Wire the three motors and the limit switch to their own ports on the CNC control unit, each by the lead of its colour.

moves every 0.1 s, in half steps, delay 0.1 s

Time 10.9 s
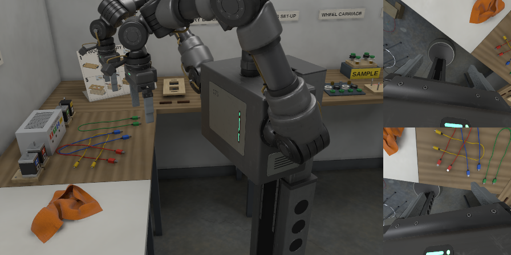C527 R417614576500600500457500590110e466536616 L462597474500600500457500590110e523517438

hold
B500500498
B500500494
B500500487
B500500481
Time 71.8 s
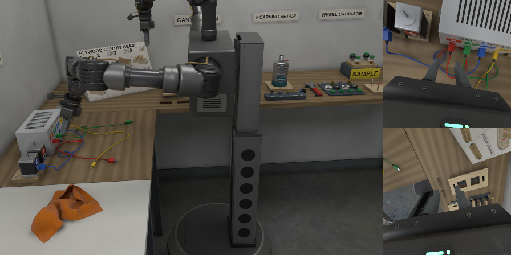C527 R434614733500600500501500600036e496536746 L360665582461592498500503600037e414589536

L541486375495514492500e540462389
L543484377495512492500e546470392
R500500500 L545484374495512492500
L543484377495512492500
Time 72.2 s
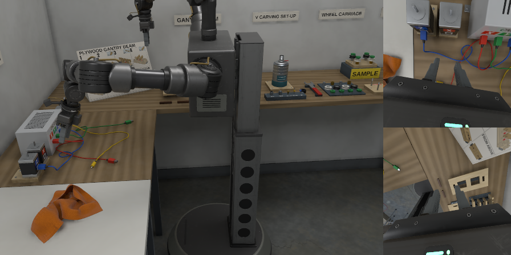C527 R434614733500600500501500600036e496536746 L368662556466594498509506599037e423583512

L541486377495514492500
L541484375495514492500e572482409
L543484377496512494500e576474418
L543482379496512494500e577484424
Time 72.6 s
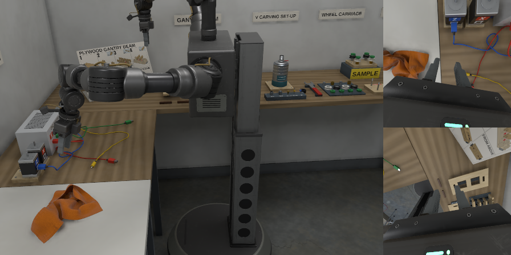C527 R434614732500600500501500600036e495536746 L377659531470595498519508598037e436581491

L543482379496512494500e577498428
L540484383495512492500e572504439
L533488399498510494500e559506454
L526490420498508496500
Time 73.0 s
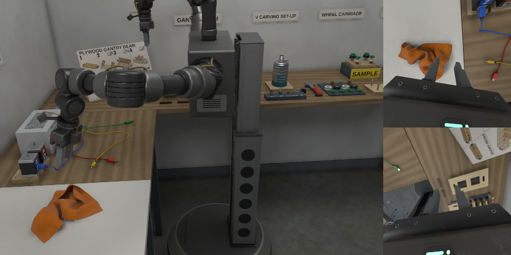C527 R434614732500600500501500600036e495536746 L386656506474596498528509595037e452579476

L516492447498506498500
L510496471498504498500
L503498488
hold
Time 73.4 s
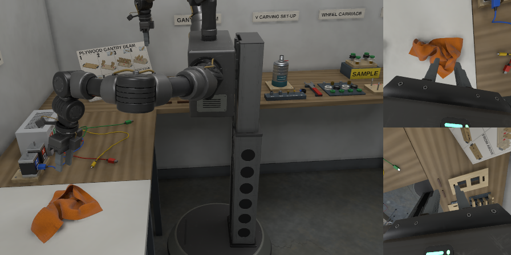C527 R434614732500600500501500600036e495536746 L389654496475597499532510594037e459580471

hold
hold
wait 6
R502500502
R502502502496500502500
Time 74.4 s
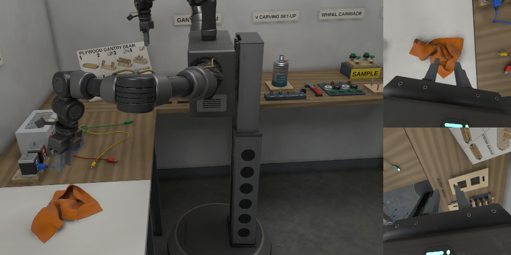C527 R434614732500600500501500600036e495536746 L389654496475597498532510594037e459580471

R502506504494500504500
R502508506490500507500 L500498502
R503510508488500507500
R501512508487502509500
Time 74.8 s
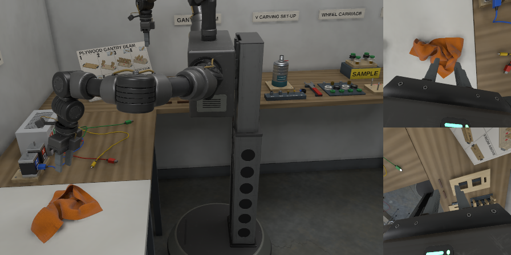C527 R434615733497600496501504600036e498538749 L389654496475597499532510594037e459580471

R500516506485502511500 L500500500
R498518502481500513500e533546538
R498522500479498514500
R494524494477496516500
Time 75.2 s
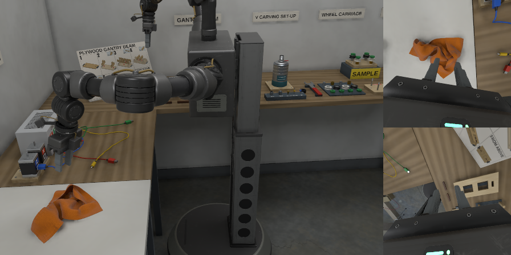C527 R434618734490598485501516599036e504547757 L389654496475597499532510594037e459580471

R489526489475496516500
R485528483473494518500
R480528475471494520500e519594541
R473528462470490522500e511600537
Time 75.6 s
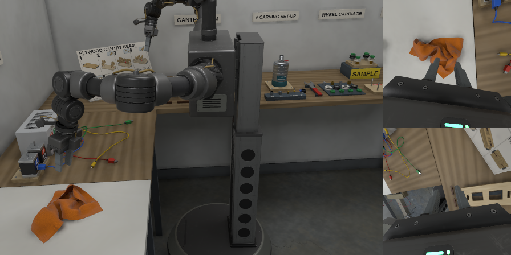C527 R432623732480592467495533594036e509562766 L389654496475597499532510594037e459580471

R468526452468488522500
R462522441468486522500
R455514427468482524500e467614520
R451506411466478527500e453618511
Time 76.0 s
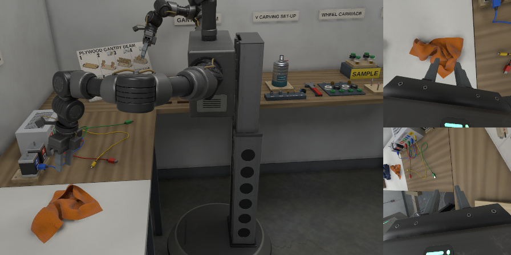C527 R426628723469578445481551584036e509584773 L389654496475597499532510594037e459580471

R448496397466476527500e436618503
R450486387468474528500
R451472373468472528500e406600479
R458466363468468526500e397590467
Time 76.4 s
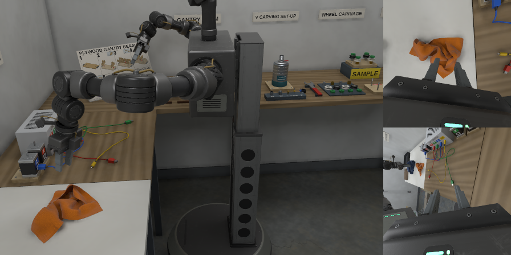C527 R416628703468556424457563565036e496608773 L389654496475597498532510594037e459580471

R465460354472466524500e384576454
R477464345475464518500e374556443
R490480340482462505500e367536429
R505506341493460490500e366516419
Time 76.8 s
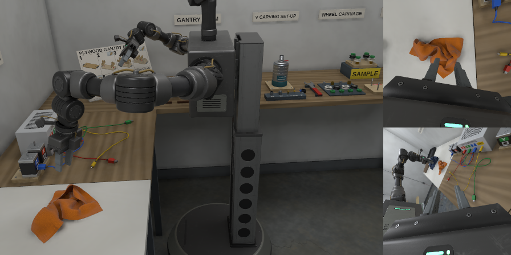C527 R409621673481535408434565538036e472624764 L389654496475597498532510594037e459580471

R518534354507460479500e376494417
R527556374518464473500e388476418
R533566395528468472500e402464419
R538572413534472473500e412458418
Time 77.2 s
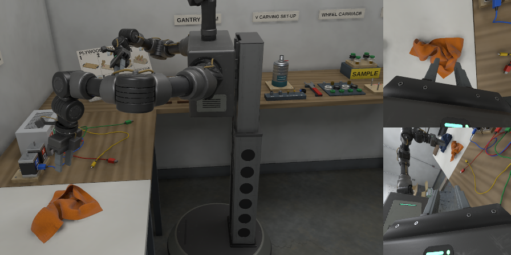C527 R411626642512537408434572521036e446624747 L389655496475597498532510594037e459580471

R539574429540474477500e422450415
R536576445545476479500e428440413
R531574462549480484500e438428414
R527570480551484490500e446424418
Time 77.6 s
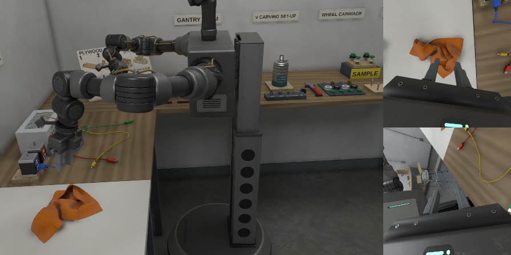C527 R419642626537556426443577529036e429614729 L389654496475597498532510594037e459580471

R520566497554488494500e458422417
R511562511554490496500e464426416
R502554524552494500500e476426420
R494546532550496502500e483430425
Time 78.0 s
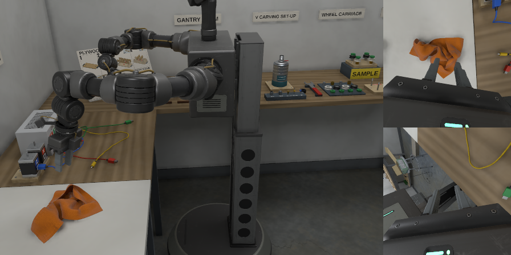C527 R423656624547576455443565550036e420599712 L389654496475597498532510594037e459580471

R487536541549500507500e489434433
R479524546547500509500e493438434
R476518552545502511500e499438436
R472510550541504511500e504444444
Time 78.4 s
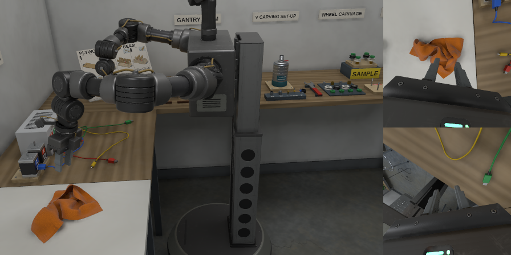C527 R421663632544588484441542569036e417585698 L389654496475597498532510594037e459580471

R471502548537506511500e506450449
R471496546533506512500e507458455
R475494542529504510500e507464461
R477492536523504510500e508468465
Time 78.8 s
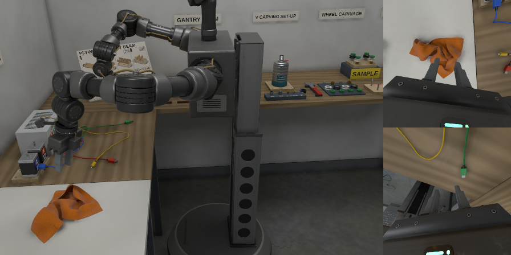C527 R415664642537593507441518579036e418575687 L389654496475597498532510594037e459580471

R480490530519504509500e508472473
R486492523515502507500e507480479
R491494517510502505500e505486484
R495496510
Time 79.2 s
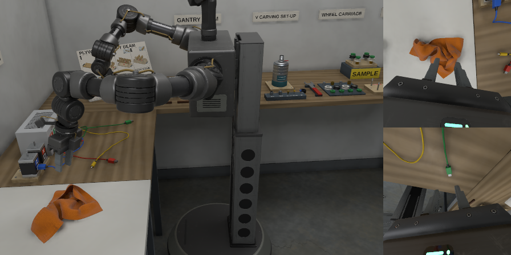C527 R411663648532593519443503582036e420569682 L389654496475597498532510594037e459580471

hold
hold
hold
R500518502e498506494
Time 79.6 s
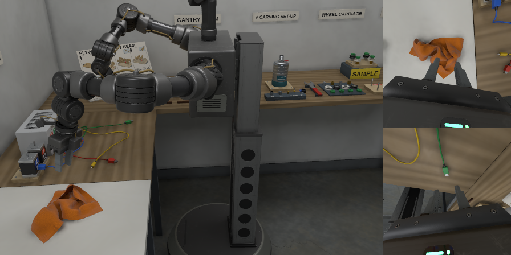C527 R410662650531593521443500582036e420568681 L389654496475597498532510594037e459580471

R502538504e494518494
R506566506
R507582508500502500500
R507584510
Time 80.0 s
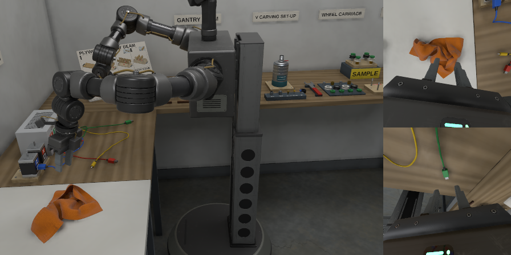C527 R410669650531593521443500582036e419572681 L389654496475597499532510594037e459581471

R507574508
R506560506500500500500
R506550506
R504536504
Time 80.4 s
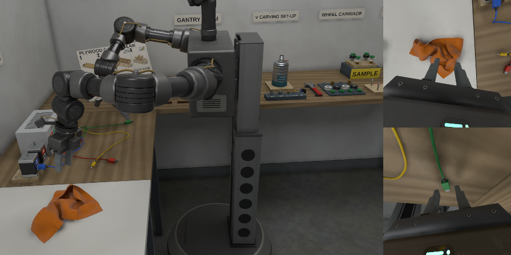C527 R412685652531593521444500583036e416584681 L389654496475597498532510594037e459581471

R504522502
R502510500
hold
hold
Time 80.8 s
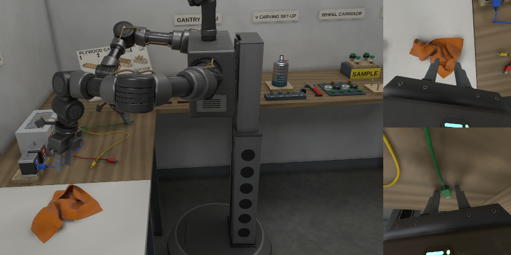C527 R412691652531593521444500583036e415588681 L389654496475597498532510594037e459581471

R500498500500500500464
hold
hold
hold
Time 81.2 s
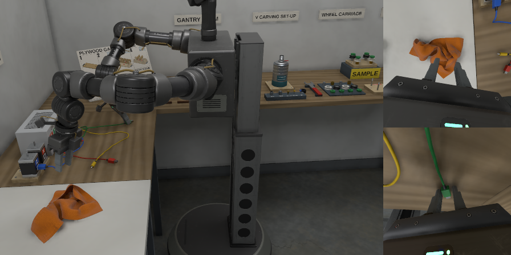C527 R412690652531593521444500583019e415588681 L389654496475597498532510594037e459581471

R500500500
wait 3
R496482500498496500500e504476496
R490460501496488500500e506460504
R478434502490474503500e513440507
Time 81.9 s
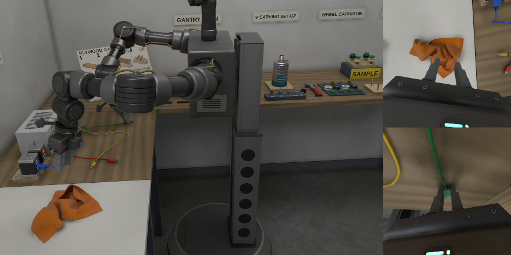C527 R412690652531593521443501582018e415587681 L389654496475597498532510594037e459580471

R468426502484460503500
R456440503480446503500
R452466501480436503500e509470511
R446486502480428505500e505486512
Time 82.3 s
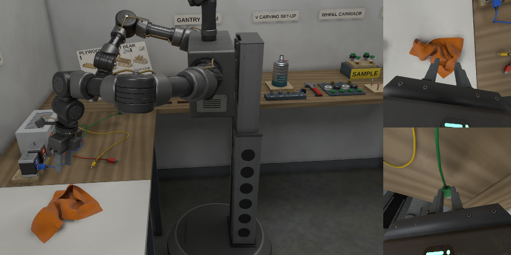C527 R406676653524595519424507564018e418575683 L389654496475597499532510594037e459581471

R444498502480424507500e501500518
R442502502483422509500e499504520
R444502502485422509500e500506522
R444500502487422511500e499506518
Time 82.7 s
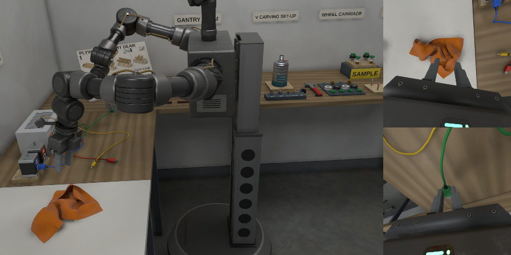C527 R394675653511598515402508515018e419574686 L389654496475597499532510594037e459580471

R444500502491420511500e501504516
R444500502495420512500e499508518
R444502502497422514500
R444502502499422514500e499510518
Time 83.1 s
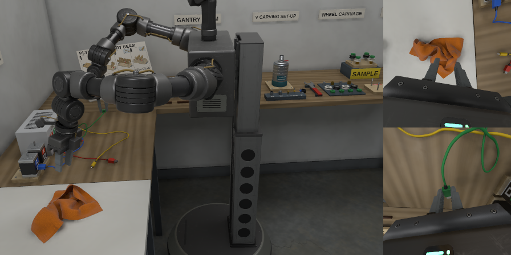C527 R383675653496599510408500460018e418575689 L389654496475597499532510594037e459580471

R444500502501422516500e499510516
R444500502505420516500
R446500502507422518500e499510514
R446500500509424517500e499512516
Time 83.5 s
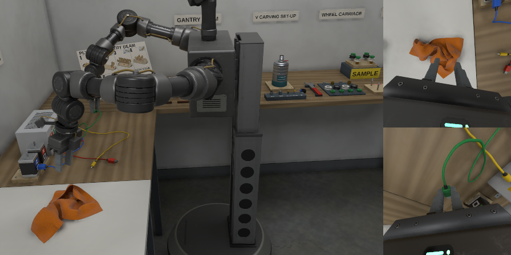C527 R371675654482598504444494417018e418577692 L389654496475597498532510594037e459580471

R448502502511428517500e497520518
R446506502511440515500e497520508
R446512500509454513500e494524496
R444520500507470510500e491536491
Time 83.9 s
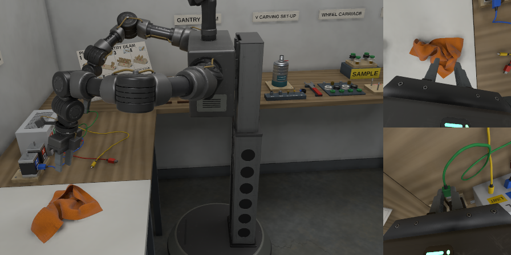C527 R360676654470595499491496400018e418580694 L389654496475597498532510594037e459580471

R448524498504486506500e491542485
R462522499
R478512498
R490504499
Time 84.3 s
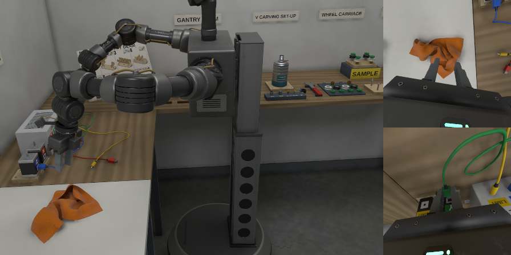C527 R350680653466594498506500400018e416588691 L389654496475597498532510594037e459580471

hold
hold
hold
hold
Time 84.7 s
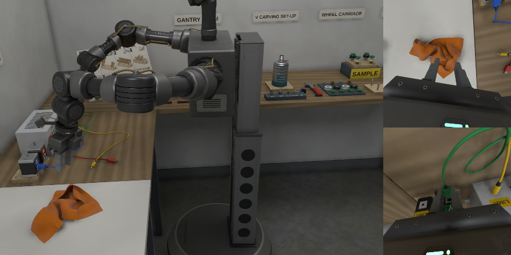C527 R348681653466594498505500400018e416589689 L389654496475597498532510594037e459580471

R494498500498498502500
R488498501498496504500
R484500501
R482500499
R482500497
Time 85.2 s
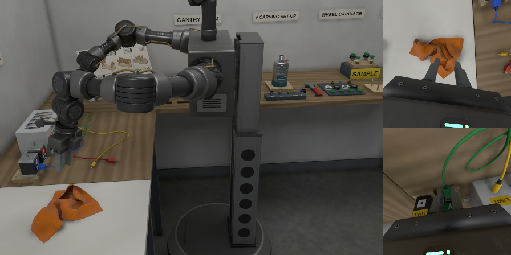C527 R346681653464593497507499400018e415589690 L389654496475597498532510594037e459580471

R480500497
R478500498500500504500
R474500498500500506500
R466500498499500508500
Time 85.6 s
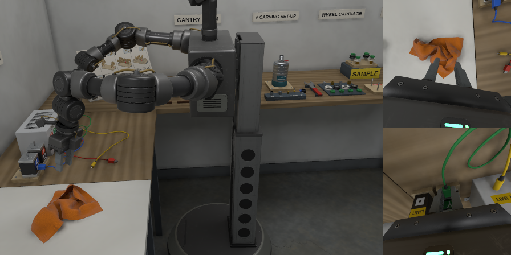C527 R344681653465594497507500400018e415591687 L389654496475597498532510594037e459580471

R464500499499500510500
R466500498
hold
R474500500499500508500
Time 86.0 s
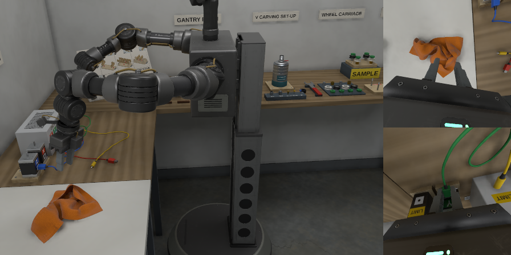C527 R343681653464593498507500400018e415592685 L390654496475597498532510594037e459580471

R484500501498500506500
R494500500500498504500
R502500500500498502500
R502500500
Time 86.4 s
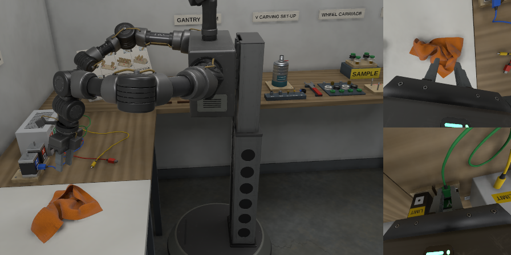C527 R343681653464593498507500400018e415591686 L389654496475597498532510594037e459580471

R502500498
R502500500 L500500502
hold
R502500500500500500519
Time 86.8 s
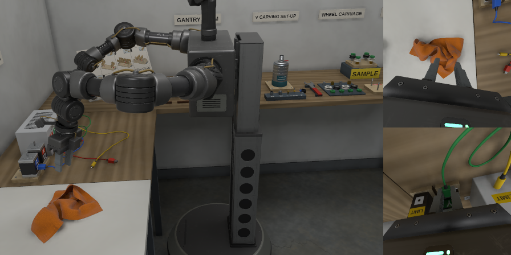C527 R343681653463593498507500400018e415590687 L389654496475597498532510594037e459580471

hold
hold
L502498498
R502496500
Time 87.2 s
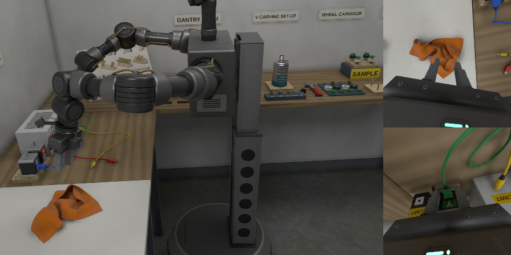C527 R343681653464593498507500400037e415590687 L389654496475597498532510594037e459580471

R510484499
R522468498500498500500
R539448489498492498500
R554440470496484496494
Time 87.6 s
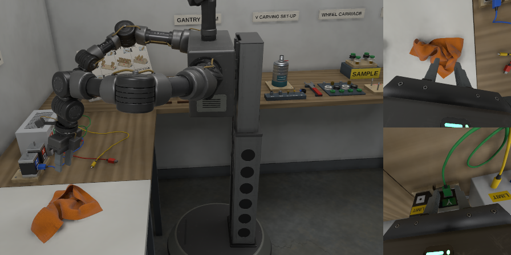C527 R345678653463593498507500400037e416588689 L389654496475597499532510594037e459580471

R558460438496472496500
R557488406494458494500e503480484
R554506388492450497500e498494474
R552508388490450499500
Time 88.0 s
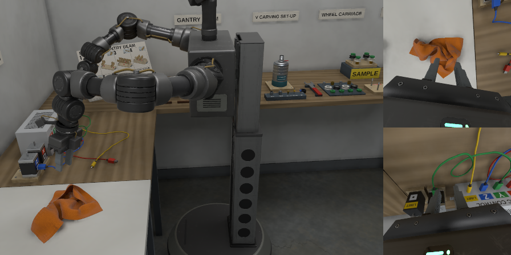C527 R357670642467594488526497403031e418580692 L389654496475597498532510594037e459580471

R552510392490452501500
R554508390488450501500
R552508390488450505500
R552508388486450507500
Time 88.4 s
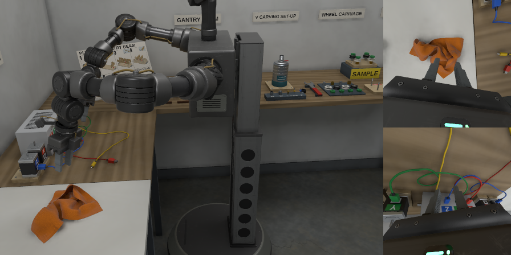C527 R367672619474592471558491419031e417581686 L389654496475597498532510594037e459580471

R552510388485452509500
R554508388483452509500e497518460
R552508392483454513500e497522456
R552508394483456515500e497528454
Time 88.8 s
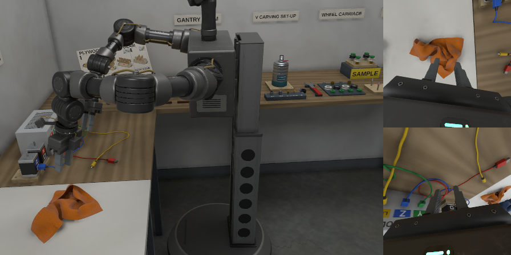C527 R378674595482587454583488445031e416585678 L389654496475597498532510594037e459581471

R550508394483458517500e499530454
R549508398483460517500e501532452
R540506415485466515500e503526460
R531504434487474511500
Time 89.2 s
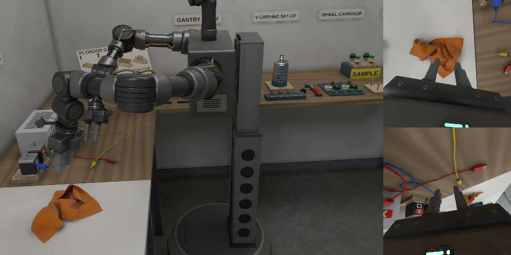C527 R389675573489579440596494474031e415591668 L389654496475597498532510594037e459580471

R519502461491484509500
R511500479494492504500
R505500492498496502500 L500500502
hold
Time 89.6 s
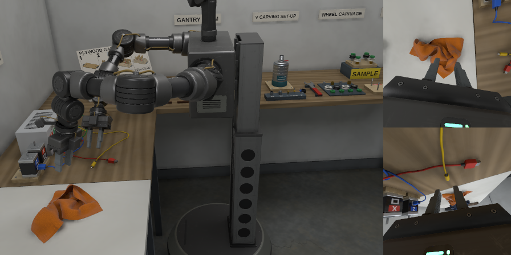C527 R394676563492575434599499488031e416594663 L389654496475597499532510594037e459581471

hold
R500500500
hold
hold
R499512492
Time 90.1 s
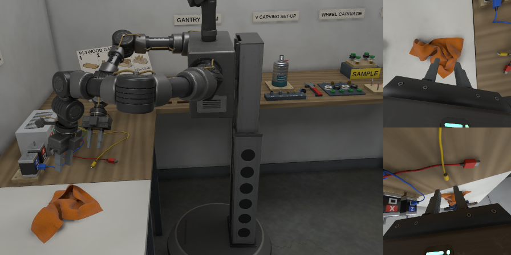C527 R394676563493574434599500489031e416594662 L389654496475597498532510594037e459581471

R499526484500502500500
R500540476500504500500
R498546474
R498546476498504500500
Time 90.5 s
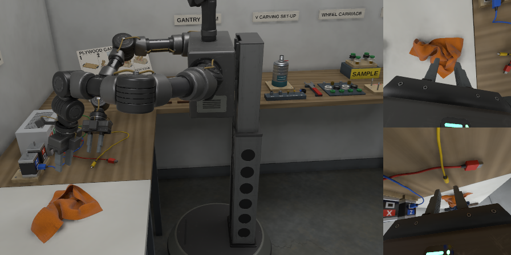C527 R394681560492574434599500487031e416599659 L389654496475597498532510594037e459581471

R497540484
R497528490
R498516496500500502500
R500508498
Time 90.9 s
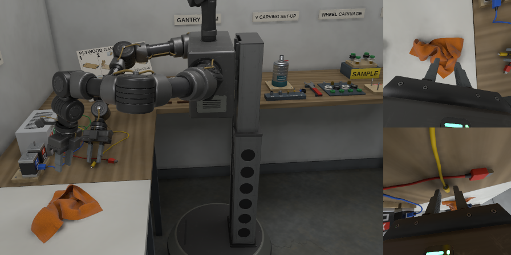C527 R393689556491574433599499486031e417606654 L389654496475597498532510594037e459581471

hold
hold
R500498500500500500469
hold
hold
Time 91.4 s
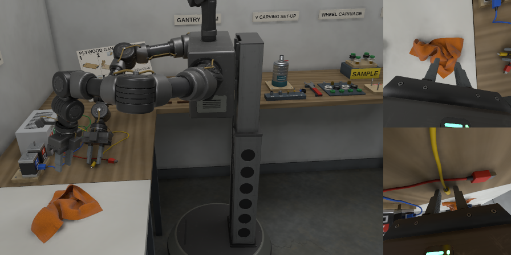C527 R393690556490574433599500486031e418607654 L389654496475597499532510594037e459581471

hold
hold
hold
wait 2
R499484508502502500500
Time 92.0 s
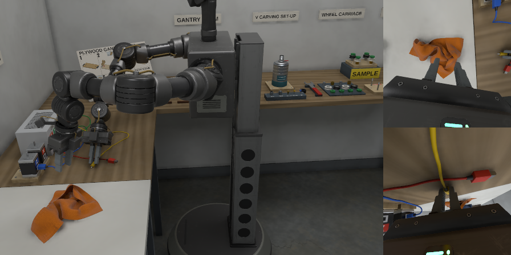C527 R393690556490574433599500486012e418607654 L389654496475597499532510594037e459581471

R493464519502506498500
R487442535504510498500
R482432551506516496500
R477440574510522495500
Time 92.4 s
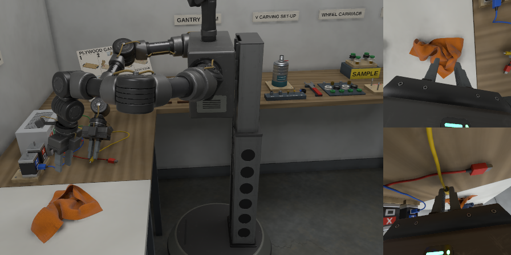C527 R392683559488575435598499482012e417601657 L389655496475597499532510594037e459581471

R470458590512528493500
R465478605512534493500
R464490613510538493500
R465496619510540495500
